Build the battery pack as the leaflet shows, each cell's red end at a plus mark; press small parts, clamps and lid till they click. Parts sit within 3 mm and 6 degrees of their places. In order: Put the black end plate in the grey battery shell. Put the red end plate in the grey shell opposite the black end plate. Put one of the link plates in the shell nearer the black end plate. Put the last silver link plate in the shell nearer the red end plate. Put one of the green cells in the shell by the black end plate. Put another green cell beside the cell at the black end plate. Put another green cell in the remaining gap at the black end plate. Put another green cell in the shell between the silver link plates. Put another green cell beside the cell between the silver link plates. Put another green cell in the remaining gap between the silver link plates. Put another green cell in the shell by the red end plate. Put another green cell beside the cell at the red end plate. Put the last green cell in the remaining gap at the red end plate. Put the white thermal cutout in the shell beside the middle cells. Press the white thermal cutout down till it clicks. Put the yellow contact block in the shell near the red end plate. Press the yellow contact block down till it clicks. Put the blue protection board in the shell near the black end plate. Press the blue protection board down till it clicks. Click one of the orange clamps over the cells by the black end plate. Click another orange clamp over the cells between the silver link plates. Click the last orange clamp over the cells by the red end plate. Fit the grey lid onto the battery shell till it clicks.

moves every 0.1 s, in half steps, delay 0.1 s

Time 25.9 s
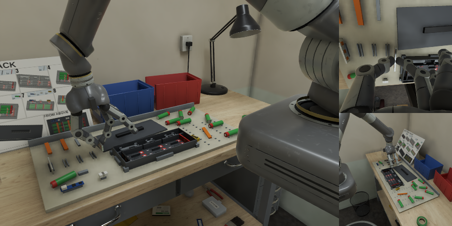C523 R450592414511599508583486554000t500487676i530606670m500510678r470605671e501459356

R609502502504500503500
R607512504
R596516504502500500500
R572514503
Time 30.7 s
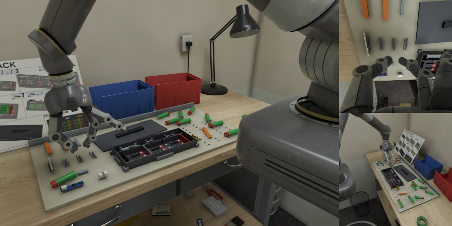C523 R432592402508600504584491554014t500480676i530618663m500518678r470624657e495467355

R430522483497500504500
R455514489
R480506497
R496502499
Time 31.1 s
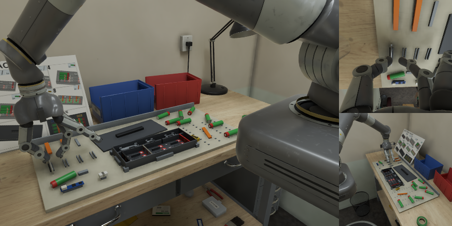C523 R415597398506600503584493554014t500480676i530619662m500518678r470624657e488479356

hold
hold
R500506500500500502500
R498512500
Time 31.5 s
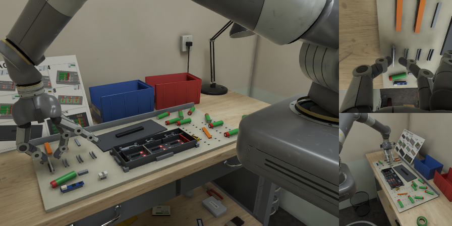C523 R415597398505600502584494554014t500480676i530619662m500518678r470624657e488479356

R498518500502500502500
R500520498
R502516498
R500510500
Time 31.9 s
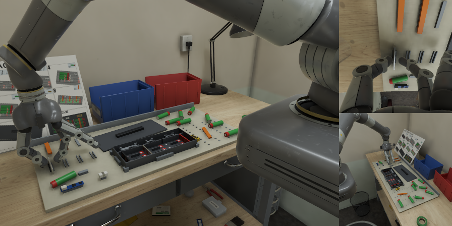C523 R415601397504600503584495554014t500480676i530619662m500518678r470624657e487481356

R500506502
hold
hold
Rt500504500m500495500
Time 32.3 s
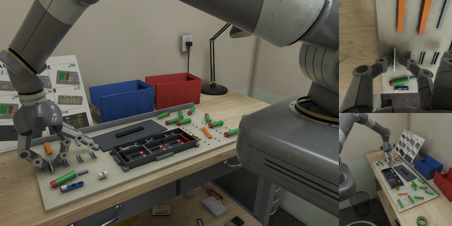C523 R415602398504600503584495554014t500480676i530619662m500518678r470624657e487481356

Rt500505500m500494500
Rt500505500m500494500
Rt500505500m500494500
Rt500505500m500494500
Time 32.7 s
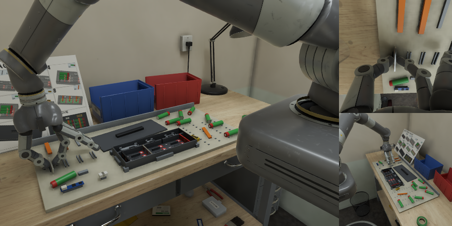C523 R415602398504600503584495554004t500485676i530619662m500512679r470624657e487481356

Rt500505500
Rt500502499i500505495m500495498r500499501
Rt500504498i500501499m500492496r500495504
Ri500498501r500493506
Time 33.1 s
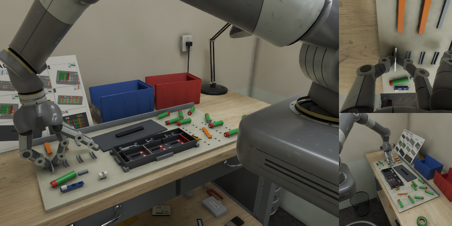C523 R415602398504600503584495554000t500487677i530619662m500510679r470624657e487481356

R500494500t500507497i500497502m500491496r500492506
R500488500i500498502r500492506
R502484500t500506498r500492506
R504480501i500501499r500493505
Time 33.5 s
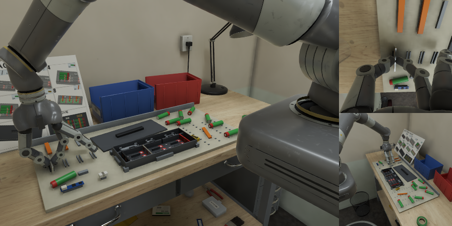C523 R415601398504600503584495554000t500487676i530612668m500510679r470615664e487481356

R514468504r500493505
R531458509i500499501r500492505
R558458519i500497502r500493504
R581462528502498498500
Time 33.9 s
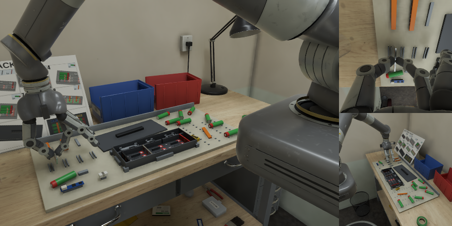C523 R420593399504600503584495554000t500487676i530612667m500510679r470606671e490474355

R592476532505500497500i500499501
R596490531i500499501
R598498531503500496500
R600498535503500496500i500501499
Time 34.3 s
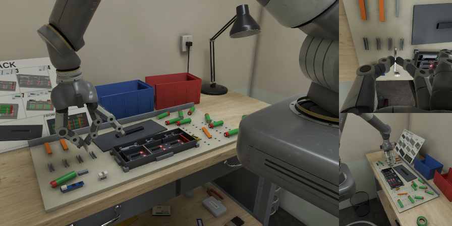C523 R443589407505600506584493554000t500487676i530610669m500510679r470603672e501458356

R600500535503500496500
R598500533503500496500
R598500531505500497500
R598502533
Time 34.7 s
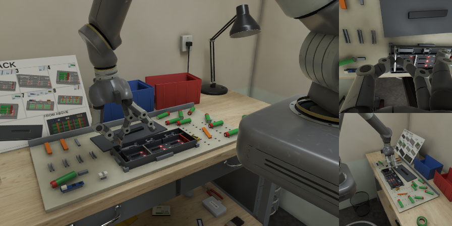C523 R462589414506600507584491554000t500487676i530608671m500510679r470603672e507452358

R598508533502500498500
R598514533503500496500
R595518530505500497500
R587520527
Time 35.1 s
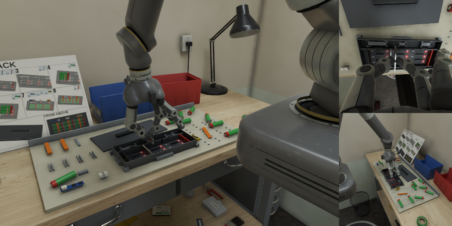C523 R484591421507599510584489554000t500487676i530607671m500510679r470603672e514446363

R565516522502500498500
R540510516
R517504507
hold
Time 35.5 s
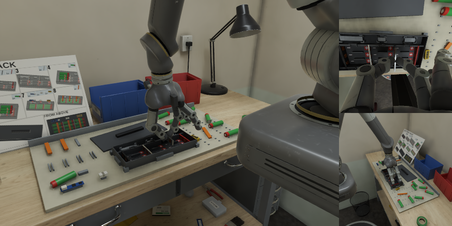C523 R497594425507599511583488554000t500487676i530607671m500510679r470603672e517444368

hold
R498504500500502498500
R498510500502502498500
R498512500
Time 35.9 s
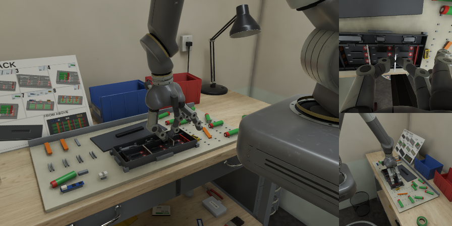C523 R497595425508599512584487553000t500487676i530607671m500510679r470603672e516445367

R500510500
R500508500
R500506500
R500504498
